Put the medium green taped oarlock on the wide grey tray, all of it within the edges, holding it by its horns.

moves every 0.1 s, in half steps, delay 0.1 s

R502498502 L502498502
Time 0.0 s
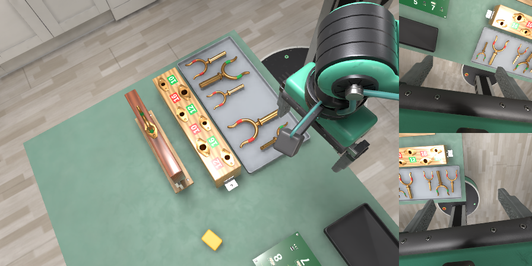C566 R455614405500600500440500580110e442572497 L532623298500600500440500580110e623581287

L498498506500500502500
L491500509498500504500
L479504517494502506500
L466508526493502510500
R500500504 L450514537489502517500
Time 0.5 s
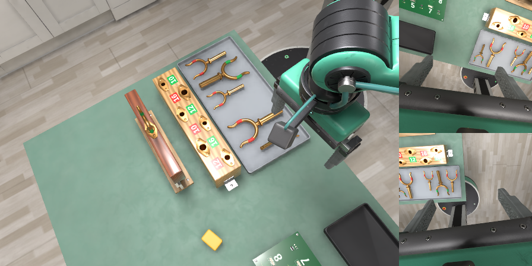C566 R455613405500600500440500580110e442572497 L529623300497600498441500581110e622581287

L435520546487504523500
L421526555484504527500e446492500
L408532564482504531500e434492500
L400536567480506533500e422498501
R500498502 L396542567478506535500e410504504
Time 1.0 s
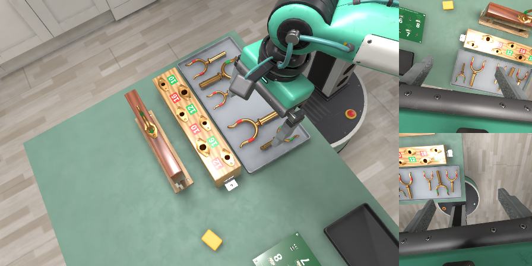C566 R455614405500600500440500580110e442572497 L509631314474596485444498583110e610579286

L396544565478506535500e404510506
L396548563478506535500e396518511
L397550557478506535500e393528517
L397552549476504536500e391540521
L404552536478504533500e399548525
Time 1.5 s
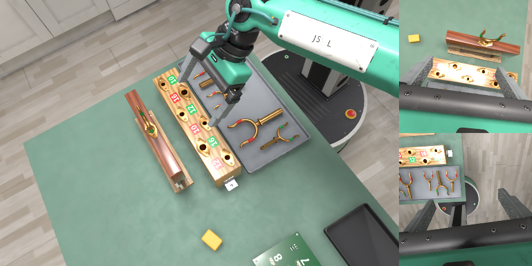C566 R455614405500600500440500580110e442572497 L481643329446579470448498586110e585582289

L415548526482504529500
L431542511483502523500
L448532499487502519500
L464522494491502515500
L479514491493500510500
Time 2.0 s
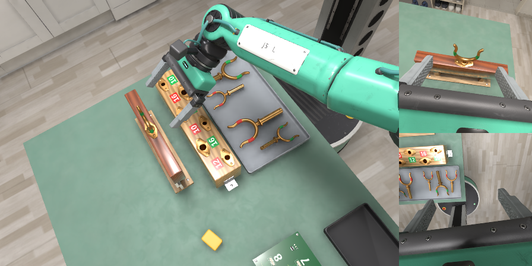C566 R455614405500600500440500580110e442572497 L462655334431561461451500587110e565594294

L490506493
hold
hold
L502498500
hold
hold
L504498500
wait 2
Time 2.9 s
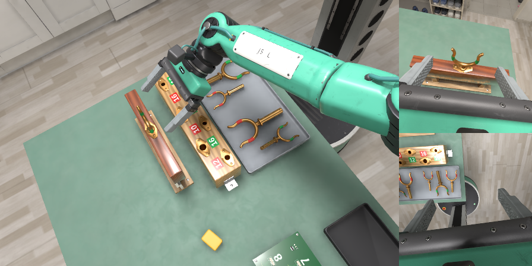C566 R455614405500600500440500580110e442572497 L459656332429557460451500587110e564597295

L502498500500500500492
L498500498e496496502
L492504495500500500492e492496505
L481512491
L473518486500500500492
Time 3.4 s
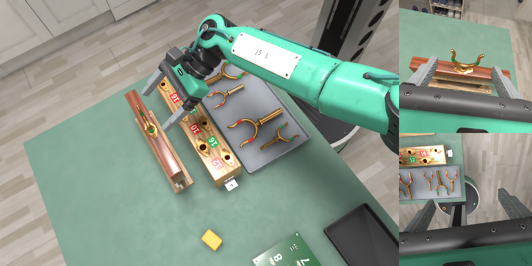C566 R455614405500600500440500580110e442572497 L458657332429557460451500587094e563597295

L471522484
L471520484500502500492
L479514487
L488510493
hold
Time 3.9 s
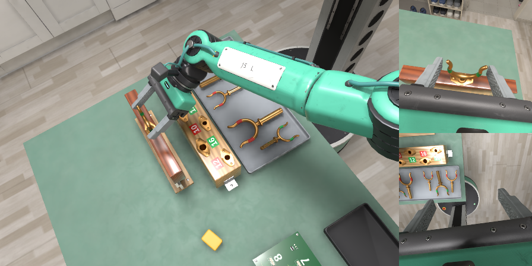C566 R455614405500600500440500580110e442572497 L450662328429558460451500587078e560600297

L500500500
hold
L502498500500500502460
L504498500500500502460
L504498500500500500460
hold
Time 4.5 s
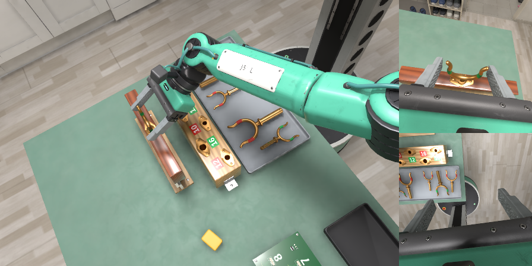C566 R455614405500600500440500580110e442572497 L450663327428557460451500587078e560601297

hold
L502498502
L502498502500500500460
L502498502500500500490
L502498500500500500490
L502498500500500500490
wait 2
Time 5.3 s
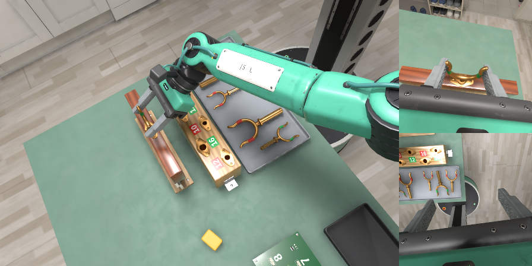C566 R455614405500600500440500580110e442572497 L450663327429557460451500587060e560601297

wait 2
L502488502e500490500
L502476502e498482502
L502456502e500474502
L502442500e506466500
L504430500
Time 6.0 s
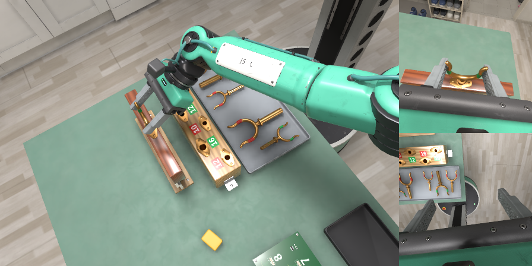C566 R455614405500600500440500580110e442572497 L450657328429558460451500587060e560598297

L504432500
L504450500
L502466500
L502484500
hold
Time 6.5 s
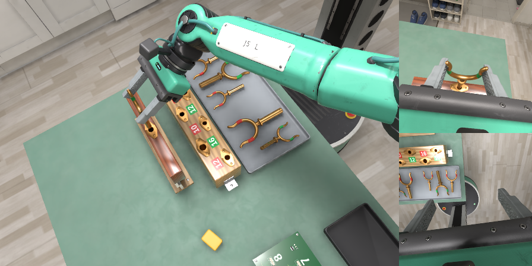C566 R455614405500600500440500580110e442572497 L450644327429558460451500587060e562590297

hold
L502498502
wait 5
L506496506498502498500
L512496507494504496500
L521498513490510493500e502482502
L529498516483516487500
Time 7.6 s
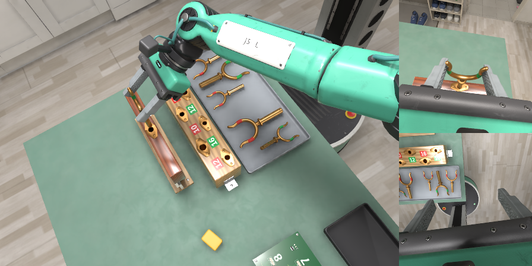C566 R455614405500600500440500580110e442572497 L451644328429558460453503588060e562589297

L541500521477522479500
L550500527470526476500
L558504532466534472500e510456507
L564508536462538468500e511448509
L571512537460542467500e509450511
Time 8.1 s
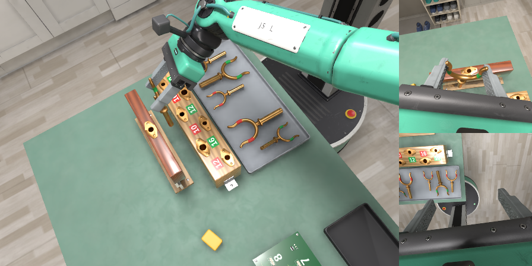C566 R455614405500600500440500580110e442572497 L462645334431562462476530592060e565580297

L573516539460544465500e507452514
L573520539462546464500e503454518
L573524539462546466500e497456522
L573526539462546466500
L573530537462546466500
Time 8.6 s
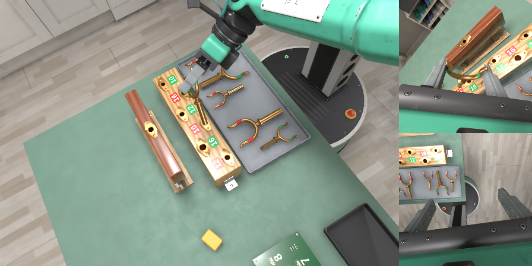C566 R455614405500600500440500580110e442572497 L480650344436569465525562575060e567567301

L570534535462548466500
L568538534464550468500e485488515
L568542534466552468500e484506507
L566546532466550470500e480522499
L564550528466550470500e481546487
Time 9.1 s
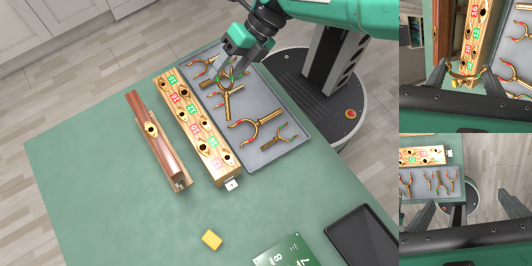C566 R455614405500600500440500580110e442572497 L498660353442575468569566530060e564562305

L562554528466554470500e481556485
L558558526468554470500e481564483
L556562522470554472500e485576483
L549566521470554472500e490588475
L543568517470554474500e493592478
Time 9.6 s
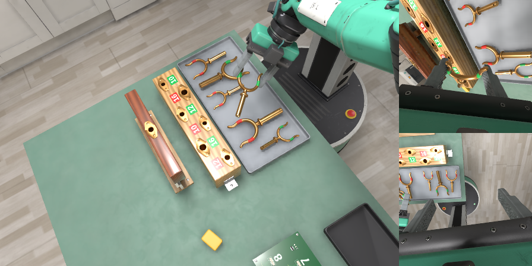C566 R455614405500600500440500580110e442572497 L514675360448581472585545474060e559576302

L537570514472556474500e501594482
L533570510472556476500e509588479
L524564504477550479500e511576487
L518556503481544481500e511568489
L510544501485534485500e517552489
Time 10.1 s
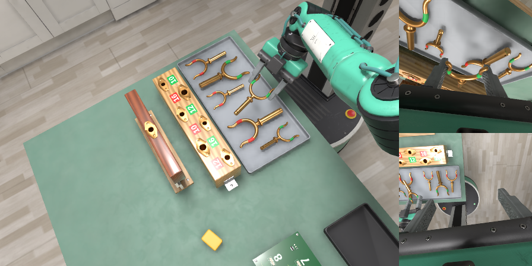C566 R455614405500600500440500580110e442572497 L522693363454585475567515427060e559600297

L506534502489526489500e514540493
L504524502491520493500e512532495
L502512500494512496500e510520495
L502504500e506510498
Le502500498
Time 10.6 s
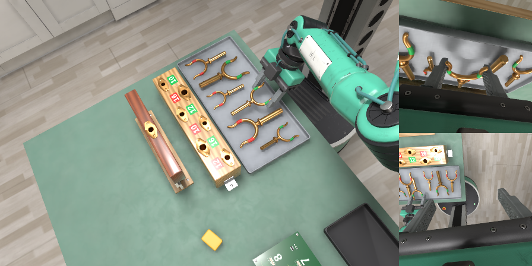C566 R455614405500600500440500580110e442572497 L523702363458588477549501413060e562610296

hold
hold
L500502502e508512495
L496506502e510520495
L492514503500500500500e510526495
L492518503e508530499
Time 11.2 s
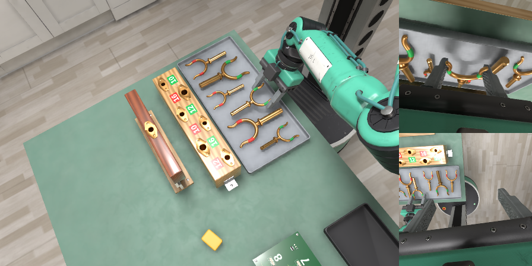C566 R455614405500600500440500580110e442572497 L523703363458588477549500413060e563613295

L496520502e506526500
L498516502500500500500e502518502
L500510500e498504502
L502506500e498504504
Le500502502
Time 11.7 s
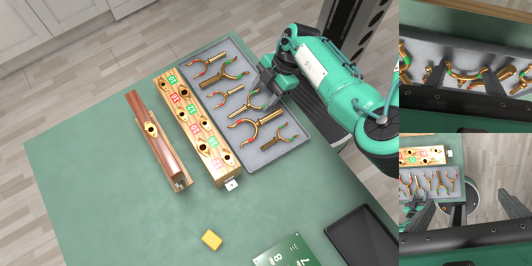C566 R455614405500600500440500580110e442572497 L521708363458588477549500413060e563618296

hold
hold
L502500500500500500512
L504496500
L504486502
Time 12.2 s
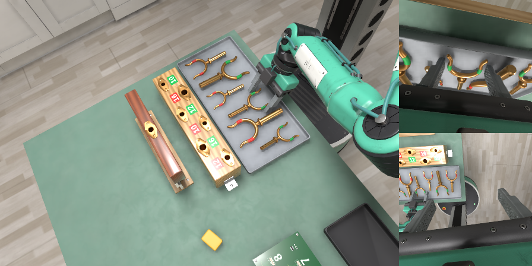C566 R455614405500600500440500580110e442572497 L522708363458588476549500413072e563618296

L504470502502500500513
L504444504
L506422504500500500525
L510410505
L510414505
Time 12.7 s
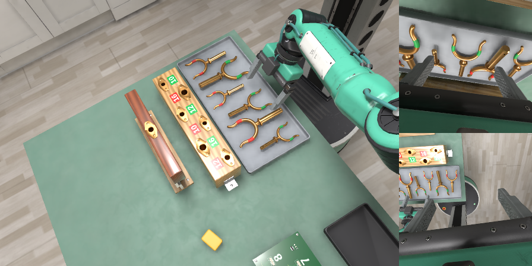C566 R455614405500600500440500580110e442572497 L523695364458588477549500413110e564611294

L506432504
L504456502
L502480500
L502492500
hold
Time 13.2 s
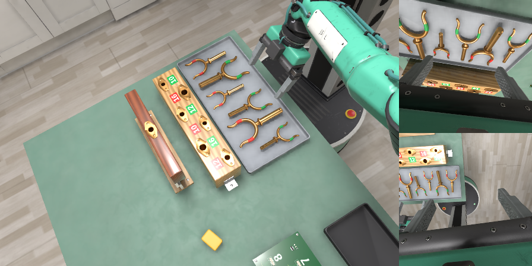C566 R455614405500600500440500580110e442572497 L524682364459588477549500413110e566600293

hold
hold
hold
hold
hold
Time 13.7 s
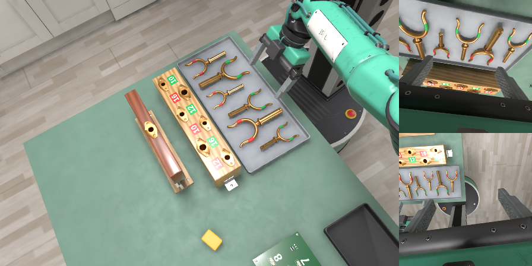C566 R455614405500600500440500580110e442572497 L524682364458588477549500413110e566600293

hold
hold
hold
hold
hold
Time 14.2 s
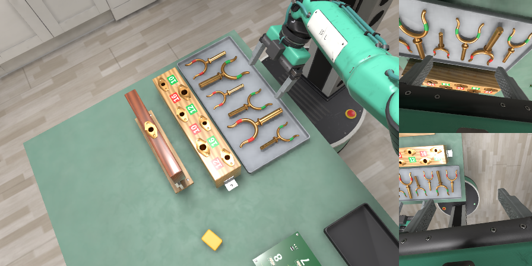C566 R455614405500600500440500580110e442572497 L524682364459588477549500413110e566600293

done
